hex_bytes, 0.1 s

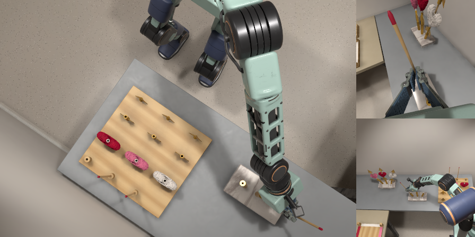R 324 1239 -123, 39 79 -48, -71 -7 -70, 4. Base. Camera 2158, 0 99 12, 100 0 0

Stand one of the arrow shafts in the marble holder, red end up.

7EA801818800800800FF9800800800
